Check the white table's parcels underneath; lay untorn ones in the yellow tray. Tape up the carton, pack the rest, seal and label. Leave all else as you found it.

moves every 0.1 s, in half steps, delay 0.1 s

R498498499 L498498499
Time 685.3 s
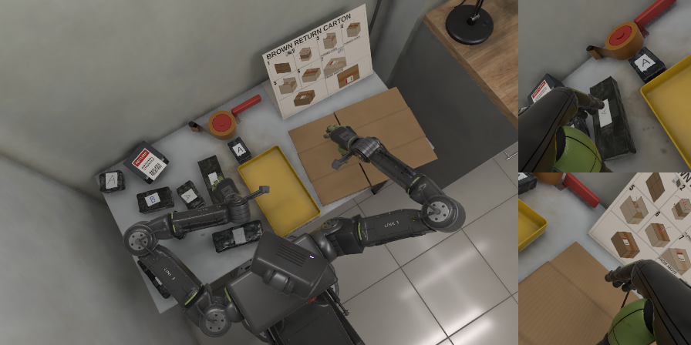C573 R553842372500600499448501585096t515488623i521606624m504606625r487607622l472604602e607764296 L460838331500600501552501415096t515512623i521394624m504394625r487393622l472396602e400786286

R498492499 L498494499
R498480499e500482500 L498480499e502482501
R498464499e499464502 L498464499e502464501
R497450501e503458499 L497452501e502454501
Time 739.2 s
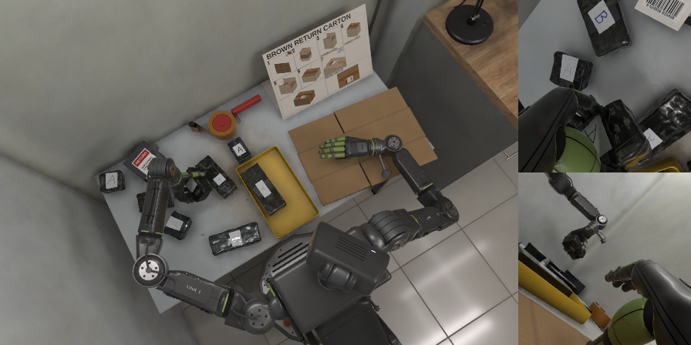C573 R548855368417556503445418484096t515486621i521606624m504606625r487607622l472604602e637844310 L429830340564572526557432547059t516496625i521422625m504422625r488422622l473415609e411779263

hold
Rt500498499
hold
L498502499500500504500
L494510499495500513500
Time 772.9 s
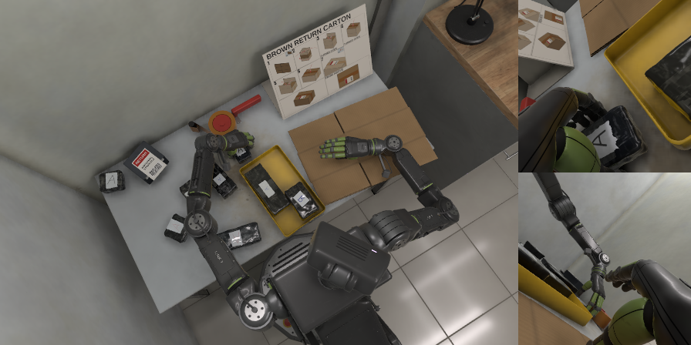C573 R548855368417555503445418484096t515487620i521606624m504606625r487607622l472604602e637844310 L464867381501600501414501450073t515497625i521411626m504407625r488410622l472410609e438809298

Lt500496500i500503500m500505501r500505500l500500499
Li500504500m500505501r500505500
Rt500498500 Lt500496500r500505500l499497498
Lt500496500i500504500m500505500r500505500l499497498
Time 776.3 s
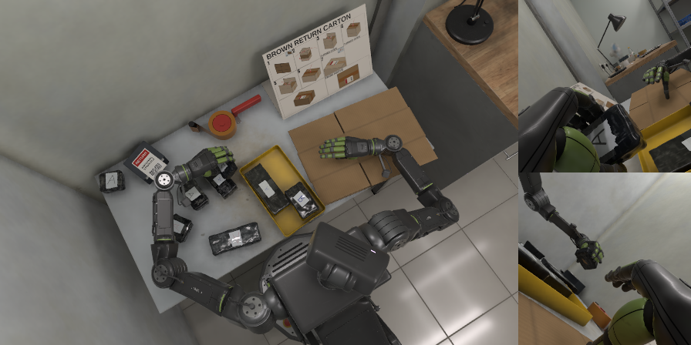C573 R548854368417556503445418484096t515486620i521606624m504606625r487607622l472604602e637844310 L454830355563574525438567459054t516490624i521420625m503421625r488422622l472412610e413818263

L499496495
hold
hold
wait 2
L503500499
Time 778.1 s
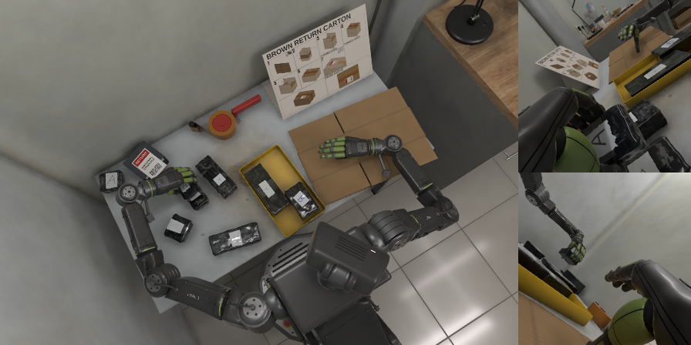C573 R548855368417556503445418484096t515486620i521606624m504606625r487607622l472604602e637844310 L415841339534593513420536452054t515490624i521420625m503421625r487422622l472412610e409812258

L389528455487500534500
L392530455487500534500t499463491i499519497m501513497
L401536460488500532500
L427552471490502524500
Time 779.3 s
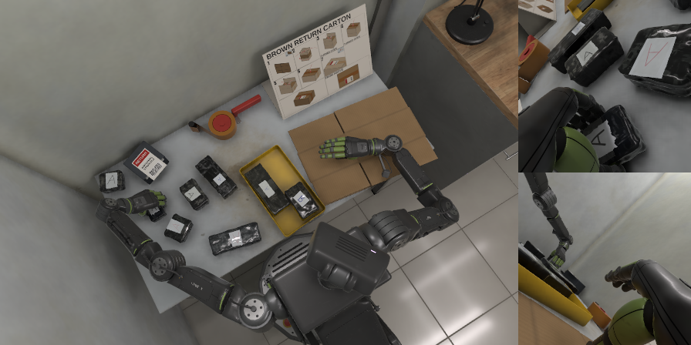C573 R548855368417555503445418484096t515486621i521606624m504606625r487607622l472604602e637844310 L382867325500600500414500449054t514490624i521421625m504421625r487421622l472412610e413810268

Lt502463492i500518497
R504500498 L504506498 B501501500
R509500496 L509506496 B504503500
R514500492t502498499 L516506493 B506505500
R517500491 L518506492 B508507500
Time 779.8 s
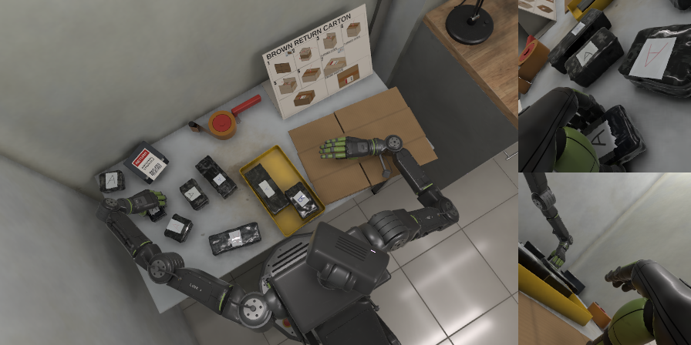C573 R549855368417555503445418484096t515487621i521606624m504606625r487607622l472604602e637844310 L382867325500600500414500449054t514490624i521421625m504421625r487421622l472412610e411811266

R521500489 L524506491e484504456 B510508500
R522500490 L525506489 B511508500
R524500491e513488487 L525506489 B510508500
R523500493 L524506491 B510508500
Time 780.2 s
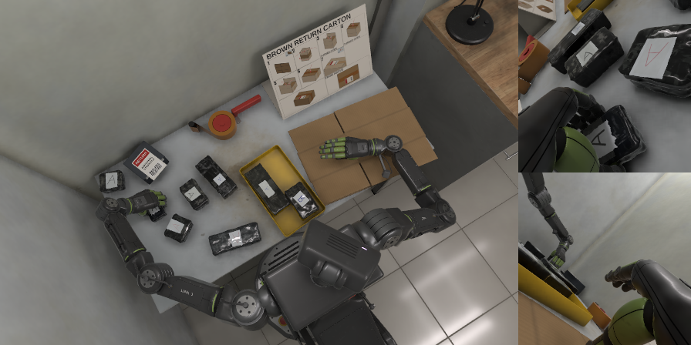C573 R548855368417555503445418484096t515486620i521606624m504606625r487607622l472604602e633843308 L382867325500600500414500449054t514490624i521421625m504421625r487421622l472412610e403812258

R518500492 L521506492500500500500 B509507500
R515500495 L516506493t503463492 B507506500
R509500496 L511506497 B504504500
hold
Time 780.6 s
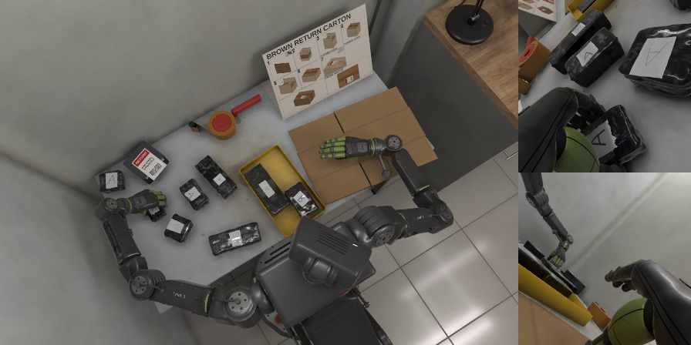C573 R548854368417555503445418484096t516486620i521606624m504606625r487607622l472604602e631841307 L382867325500600500414501450054t514490624i521421625m504421625r487421622l472412610e397813254

hold
R500500500 L501506498
hold
hold
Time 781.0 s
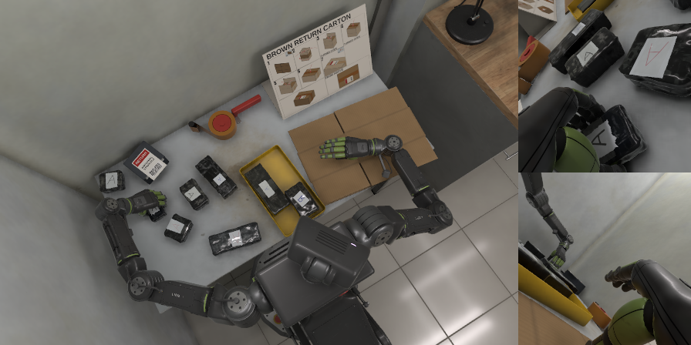C573 R548855368417555503445418484096t516486620i521606624m504606625r487607622l472604602e630841307 L382867325500600500414500449054t515490624i521421625m504421625r488422622l472412610e397813254

R500498500500500500500 L500500500500500500500t502470494i499515498m501510498r500504499
Lt500488499i500506499m500504499r500502500
L500500500t500501500i500499500m500499500r500499500
Lt499503500i500497500m500497500r500497500l500497499
Rt500498500 Lt500504500i500495500m500495500r500495500l500495498
Lt500512499i500484500m500484500r500485500l499487494
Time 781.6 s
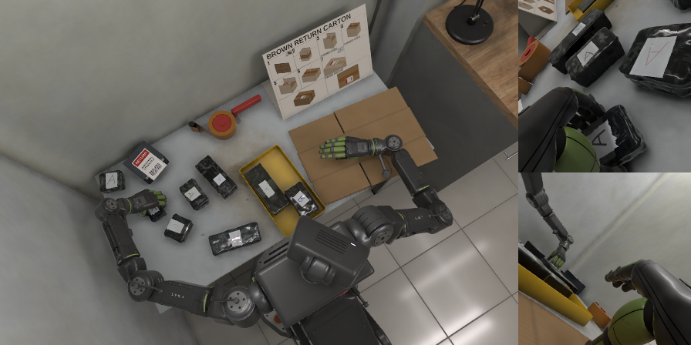C573 R548854368417556503445418484096t516486620i521606624m504606625r487607622l472604602e630841307 L381867325500600501414501449058t515493624i521419625m504420625r487421622l473412610e397813254

Lt500522498i500471497m500475501r500475500l500488495
Lt500517498i500474496m500472499
Rt500499499 Lt500508499i500490498m500475497l500493497
Li500502501m500487497r500496500l499495497
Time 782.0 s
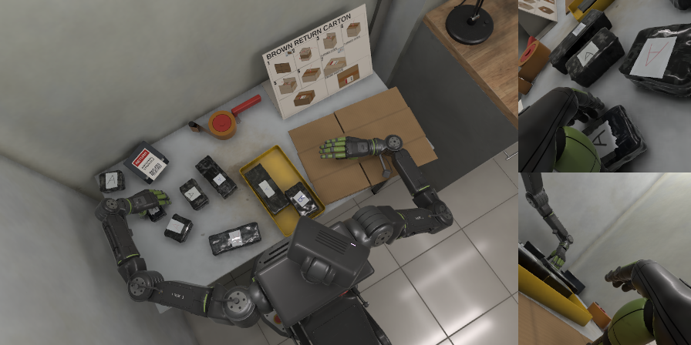C573 R549854368417556503445418484096t516485621i521606624m504606625r487607622l472604602e631841307 L381867325500600501414501449096t515513623i521392623m504396626r487397622l473401605e397813253

L500496500m500503501
L500482500m500509502
R500500500 L500464500m500509502
L500440500
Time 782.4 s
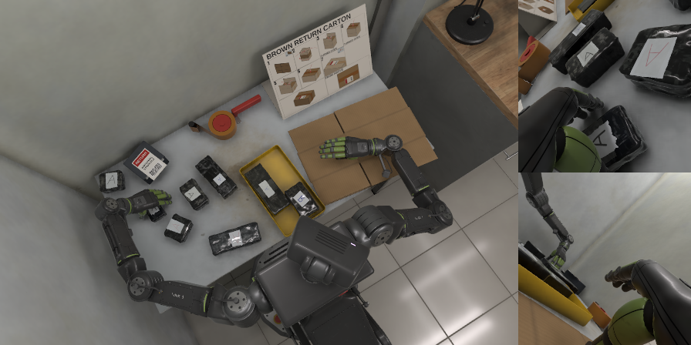C573 R548854368417556503445418484096t516486620i521606624m504606625r487607622l472604602e631841307 L381866325500600500414500450096t515513623i521394624m504389625r487393622l473399604e397812253

Rt499499500 L499422502500498500500
L494428503501488498500
L487444506500476496500
L478468513501462494500
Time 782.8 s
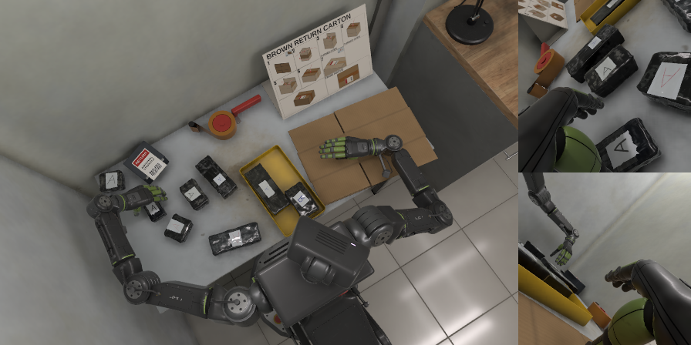C573 R549854368417556503445418484096t516486621i521606624m504606625r487607622l472604602e631841307 L381852326501600501416501446096t515513623i521394624m504393625r487393622l472399604e395807252

L471488518501450494500
Rt499499499 L468500518501444494500e497494470
L468500518503442495500e495496469
L468498518504442493500e497502470
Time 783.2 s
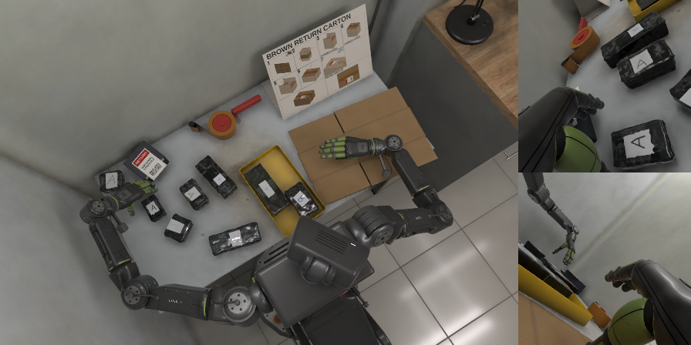C573 R549854368417556503445418484096t516486621i521606624m504606625r487607622l472604602e631841307 L375848329505600503439505421096t515513623i521394624m504393625r487393622l472399604e395806248

L469500517504442493500e496504475
L469500517501442494500e499500474
L470498519503442495500e497492477
Rt499499500 L471500518504442493500e498494480
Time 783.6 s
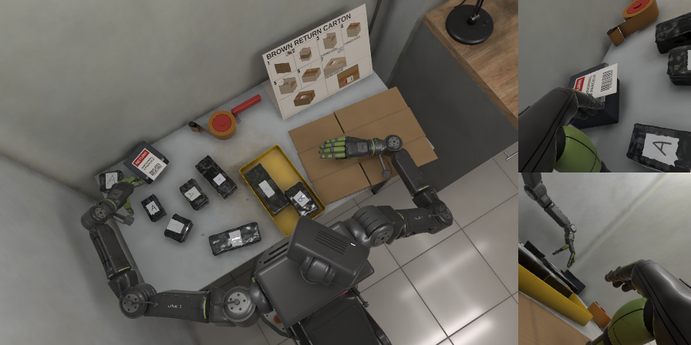C573 R548854368417556503445418484096t515486620i521606624m504606625r487607622l472604602e630841307 L368848333508599507480509402096t515513623i521394624m504393625r487393622l472399604e394806242

L469498517504444493500
L469500517502442492500
L470500519502442492500
L470498519503442495500
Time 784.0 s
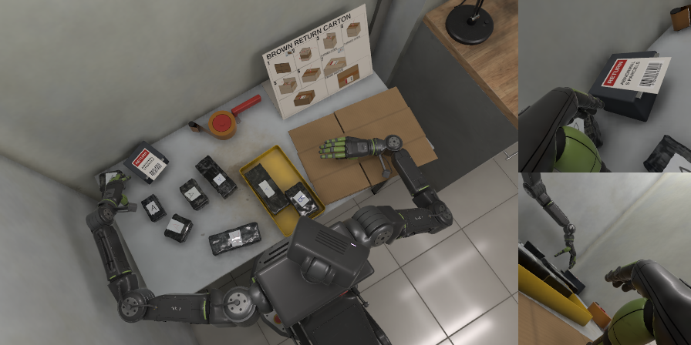C573 R548854368417556503445418484096t515485621i521606624m504606625r487607622l472604602e630841307 L361848337509599513524511404096t515513623i521394624m504393625r487393622l472399604e394805240

L470498519503442495500
L473498519502442492500
L471500518502442492500
L470498519501442494500
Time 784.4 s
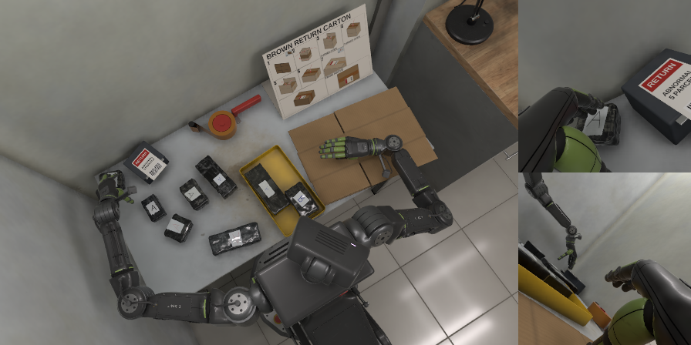C573 R548854368417556503445418484096t515486621i521606624m504606625r487607622l472604602e631841307 L355848341508598519563510423096t515513623i521394624m504393625r487393622l472399604e394804242

L470498519501442494500
L470500519501442494500e507494551
L470500519503442495500e510490554
L470496519503442495500
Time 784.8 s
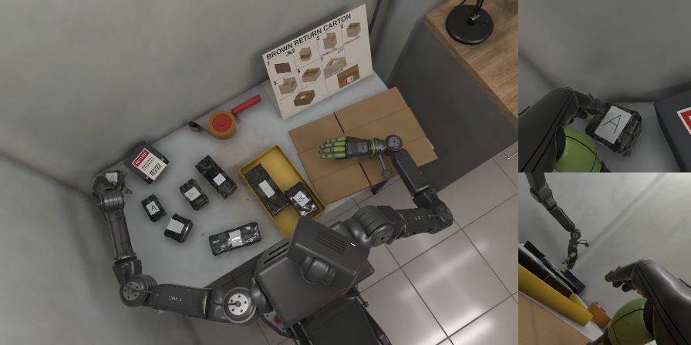C573 R548854368417556503445418484096t515486621i521606624m504606625r487607622l472604602e631841307 L348848346504597523590506457096t515513623i521394624m504393625r487393622l472399604e395803252

L471498518502442492500
L474504517501446494500
L477510515500454496500
L485516510502470497500
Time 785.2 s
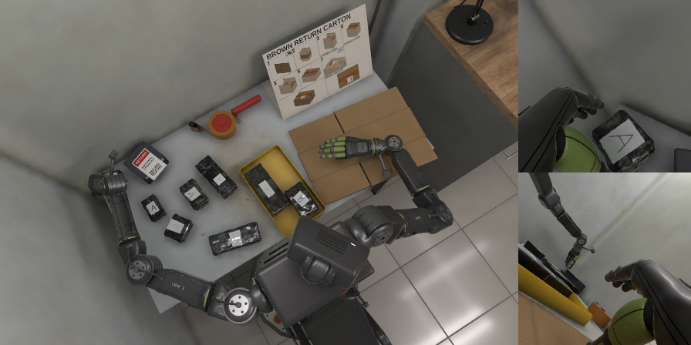C573 R548854368417556503445418484096t515486621i521606624m504606625r487607622l472604602e631841307 L341848350499597526600502499096t515513623i521394624m504393625r487393622l472399604e399802267

L494518503501484498500
L498512499
hold
hold
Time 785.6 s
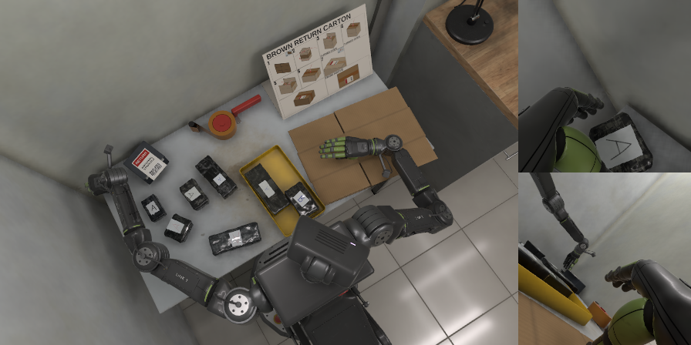C573 R549854368417556503444418484096t515486621i521606624m504606625r487607622l472604602e631841307 L339852351497597526599500514096t515513623i521394624m504393625r487393622l472399604e402803274

L492516509500496500500
L485536517500490500500
L490546513
L497544505499496502500
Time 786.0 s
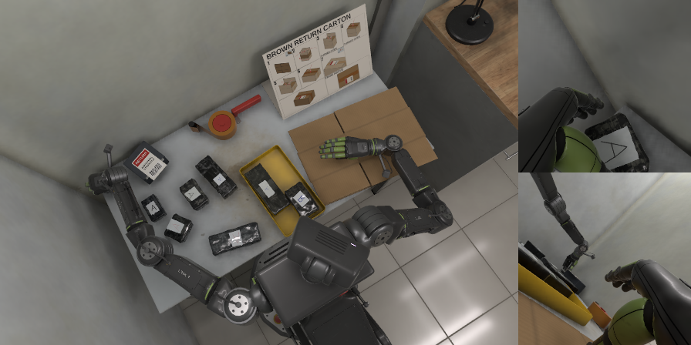C573 R548854368417556503445418484096t515486621i521606624m504606625r487607622l472604602e631841307 L337856353496597526598499518096t515513623i521394624m504393625r487393622l472399604e406805280

L498540499
L501534498
L499520497t500499500
hold
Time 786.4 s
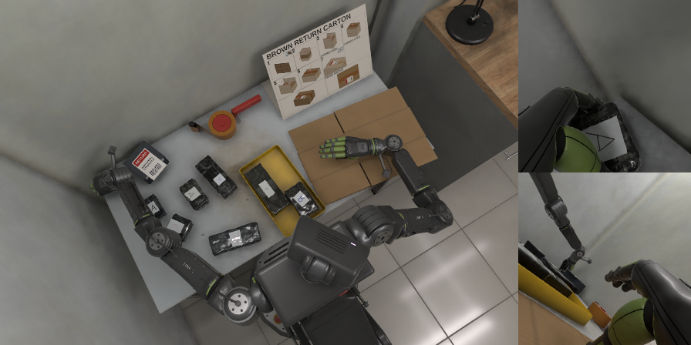C573 R549854368417556503445418484096t515486621i521606624m504606625r487607622l472604602e631841307 L337865354495597525598500519096t515513623i521393624m504393625r487393622l472399604e410809285

Li500502501
Lt500498501
Lt500493502m500505500r500505500l500505503
hold
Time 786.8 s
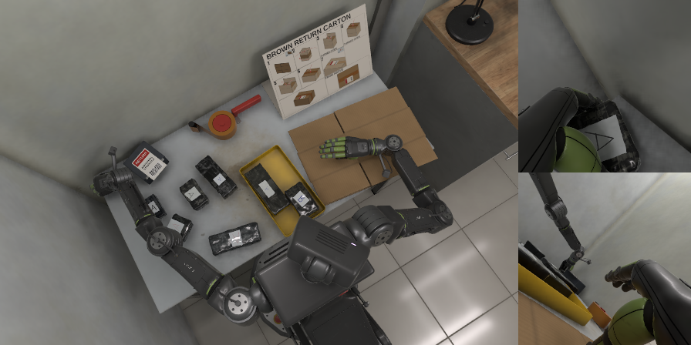C573 R549854368417556503445418484096t515486621i521606624m504606625r487607622l472604602e631841307 L337866354495597525598500520096t515514622i521393624m504394625r487393622l472399604e411809286

Lt500494502m500505500
Lm500505500r500504499l500503501
Lm500505500
Lt500499500m500505500r500504500l500502501
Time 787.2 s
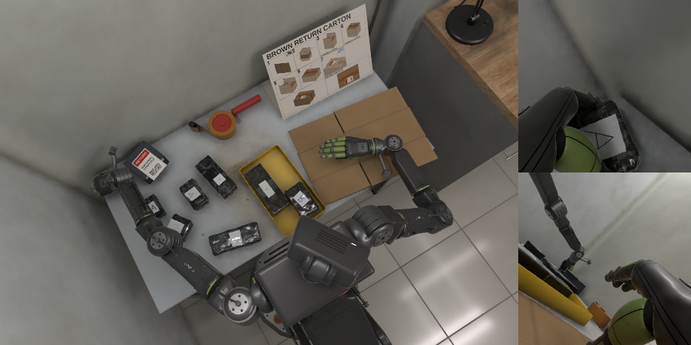C573 R549854368417556503445418484096t515486621i521606624m504606625r487607622l472604602e631841307 L337866354495597525598500519096t515513623i522392623m504401625r487400622l472405607e411809286

Lm500505500r500506500l500512502
Lm500505500l500511502
Lm500505500r500505500l500503501
Lm500505500r500505500
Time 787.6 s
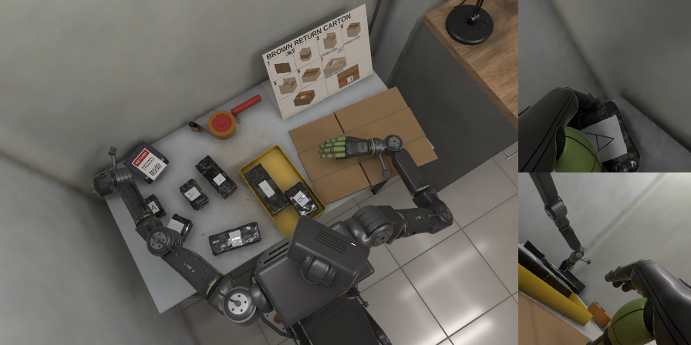C573 R549854368417556503445418484096t515486621i521606624m504606625r487607622l472604602e631841307 L337866353495597525598500520096t516514622i521394624m504406625r488406621l472413609e411809286

Lt499481504i499506502m500502500r500499500l501492498
Lt499466505i499513504m500506500l501494498
L500498500t500454502i499520504m500510499r500499500l500495498
L498488499t501459501i499521504m500513499r500507501
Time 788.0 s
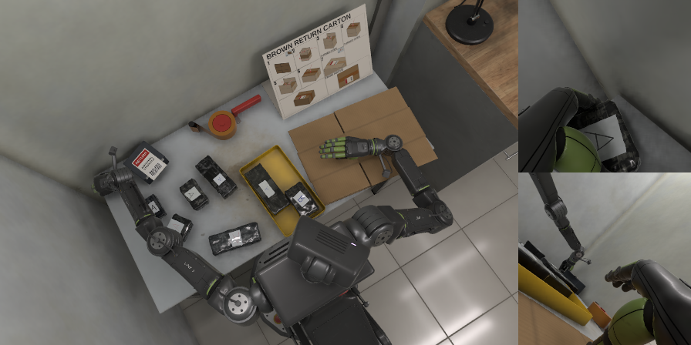C573 R549854368417556503445418484096t515486621i521606624m504606625r487607622l472604602e631841307 L337866354495597525598500519093t516508624i521394624m504405625r487404621l472405607e411809286

L499470497m500514499r500509501
L505446496501500498500m500515499
L513428494503500495500t500466500
L538432487506500490500e459468439
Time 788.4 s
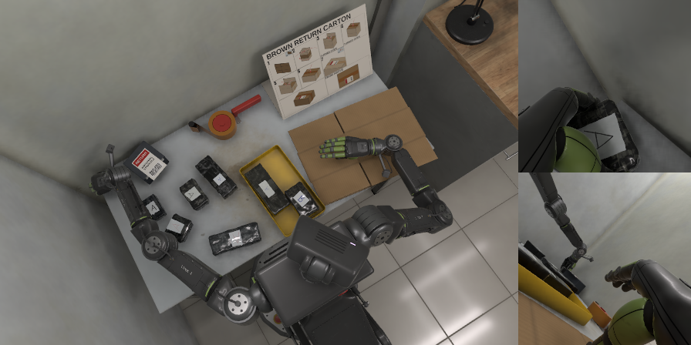C573 R548854368417556503445418484096t515486621i521606624m504606625r487607622l472604602e631841307 L338858353496597525598499520087t517502624i520397625m504405625r487405622l472405607e408807282

L563446477508500482500
L585460466508500475500t498466500i501518504m501515499
L600462464511500469500
L608466462512502468500
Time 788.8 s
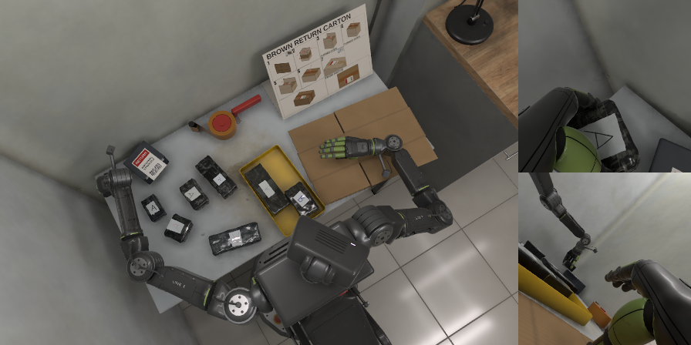C573 R548854368417556503445418484096t515486621i521606624m504606625r487607622l472604602e631841307 L353847349509594532597484519087t517502624i521396625m504405625r487405622l472405607e399802267

L608466462510502467500
L608468462510500467500
L610468463510500467500e490494443
L610468463513502466500e492494447
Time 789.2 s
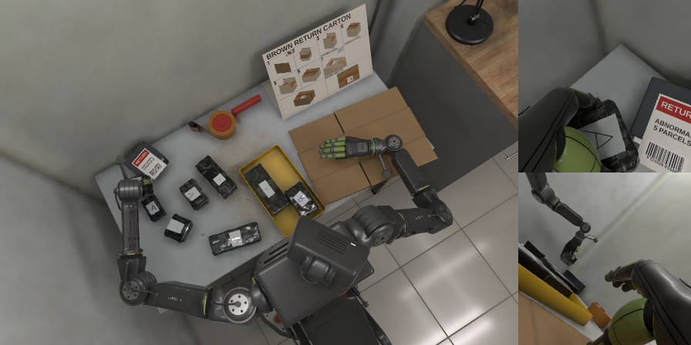C573 R548854368417556503445418484096t515486621i521606624m504606625r487607622l472604602e631841307 L378840341530587540591461517087t516502624i521396625m504405625r487405622l472405607e395802252

L609468465513502466500e495494450
L607470464510500467500e497498454
L605470464509500468500
L585474471509502473500
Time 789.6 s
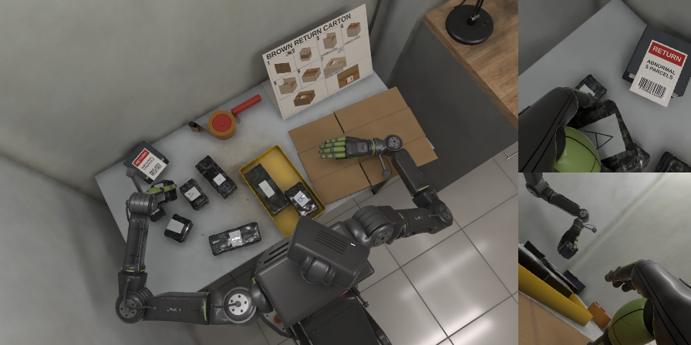C573 R548854368417556503445418484096t514486621i521606624m504606625r487607622l472604602e631841307 L402833333549573548579440512087t516502624i521396625m504405625r487405622l472405607e394801240

L558482481507502481500
Rt501498499 L531490491503500488500
hold
hold
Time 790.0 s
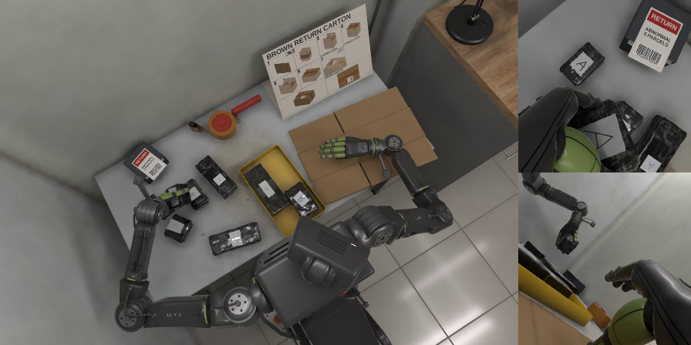C573 R548854368417556503445418484096t514486621i521606624m504606625r487607622l472604602e630841307 L413829330557565550571431509087t516502624i521396625m504405625r487405622l472405607e394801235

hold
Lt499467501i499520504m500515499r501508501
hold
hold
L499498502
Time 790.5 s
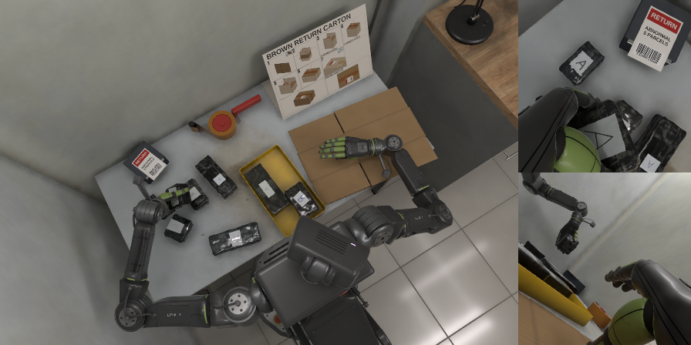C573 R548854368417555503445418484096t515486621i521606624m504606625r487607622l472604602e630841307 L413829330557565550571430509088t516503624i521396625m504405625r487405622l472405607e394801235

hold
hold
Rt501498499
hold
L508500502501504503500
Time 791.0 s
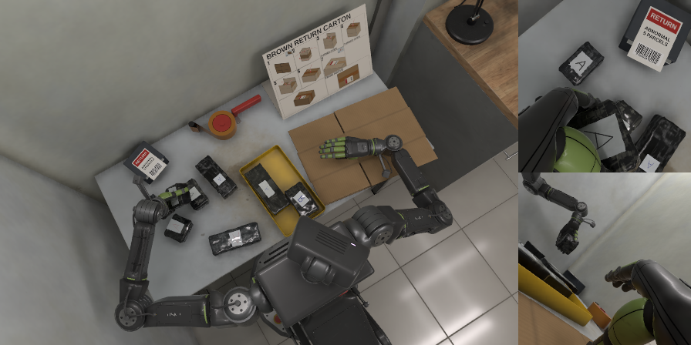C573 R548854368417555503445418484096t515486621i521606624m504606625r487607622l472604602e630841307 L413829330557565550571430509088t516503624i521397625m504405625r487405622l472405607e394801235

L525502508502510508500
L552508519504518514500
L580512529505526519500
Rt502499500 L601514534506534525500
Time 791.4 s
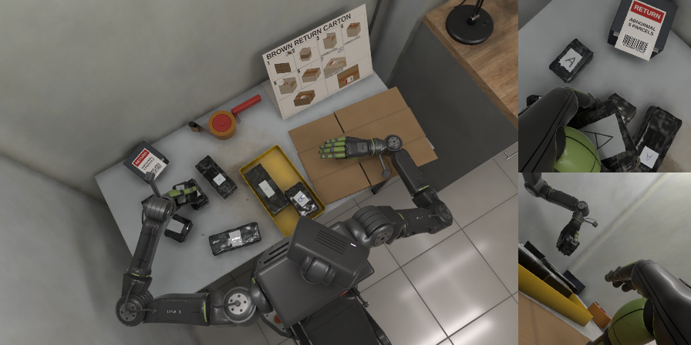C573 R548854368417555503445418484096t515486620i521606624m504606625r487607622l472604602e630841307 L421831333557568546577436500088t516503624i521397625m504405625r487405622l472405607e394802238

L610516537507538527500t500467501i500519504e512506586
L612518538506540529500e519502597
L612518538506540529500e526504601
L612516538507540527500e537506606
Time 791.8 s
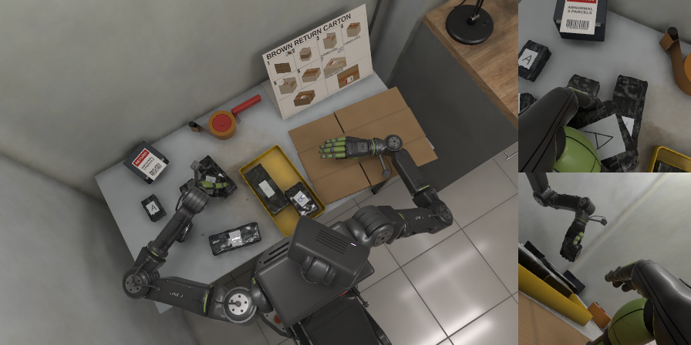C573 R549854368417556503445418484096t515486621i521606624m504606625r487607622l472604602e631841307 L445835341552579533585454474088t516503624i521396625m504405625r487405622l472405607e396804256

L612516538507540527500e546502606
L613516537507540527500e555498604
L613518537507538527500e568492605
L613518537506538529500
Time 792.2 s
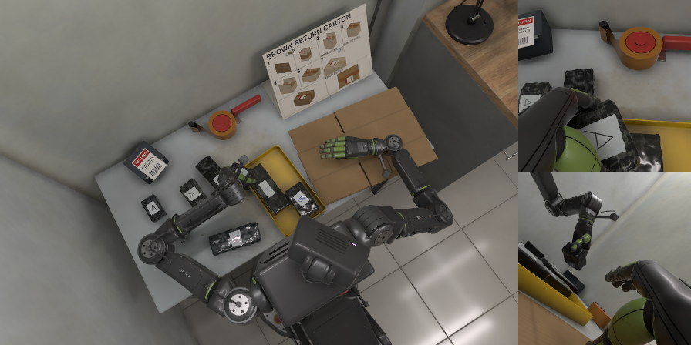C573 R549854368417556503445418484096t516486621i521606624m504606625r487607622l472604602e631841307 L470840349543588522581474447088t516503624i521396625m504405625r487405622l472405607e406804280

Rt501498499 L613516537506540529500
L608518534507538527500
L598524530507536523500e581490564
L581534524505528519500
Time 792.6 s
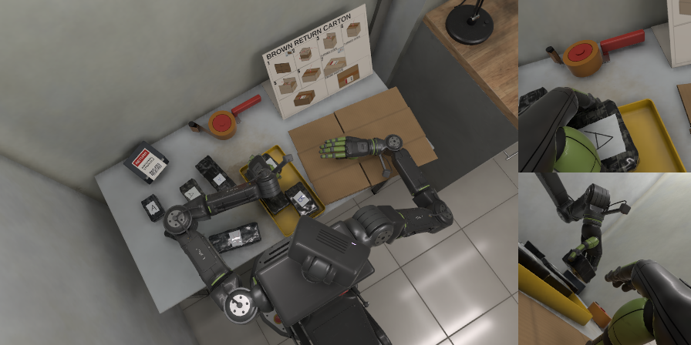C573 R549855368417556503445418484096t516487621i521606624m504606625r487607622l472604602e631841307 L494845357528595515565493424088t516503624i521396625m504405625r487405622l472405607e424803300

L549552515505518512500
L522562506501508505500
L504562500500502500500
L499550497
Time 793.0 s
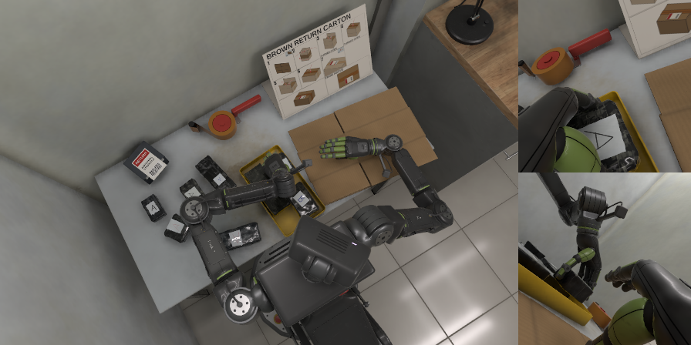C573 R549854368417556503445418484096t515486621i521606624m504606625r487607622l472604602e631842307 L504857361521597514556500417088t516503624i521396625m504405625r487405622l472405607e435806307

L497534498t501468501i500520504r500508500
L498518499e503504499
hold
hold
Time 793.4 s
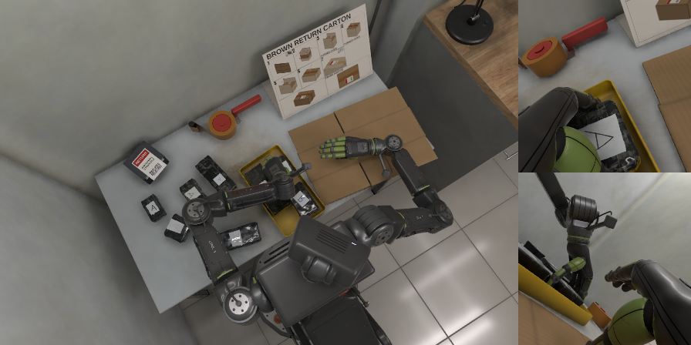C573 R549854368417556503445418484096t516486621i521606624m504606625r487607622l472604602e631841307 L504864361522597514556500417088t517503624i521397625m504405625r487405622l472405607e435810307

hold
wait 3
Rt500498499 L497496498
hold
hold
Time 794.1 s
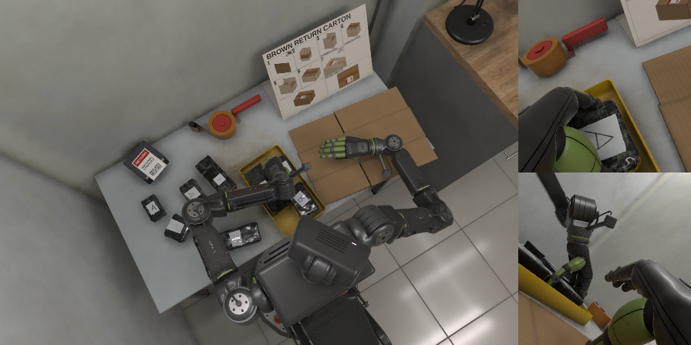C573 R549854368417555503445418484096t516486621i521606624m504606625r487607622l472604602e630841307 L504864361522597514556500417088t517503624i521397625m504405625r487405622l472405607e435810307

Lt499469501m500515500r500508501
hold
Lt499473502i500516504m500513500r500507501
Lt499489502i500506502m500505500r500503500
Lt501500500i500499500m500499499r500499500l500499500
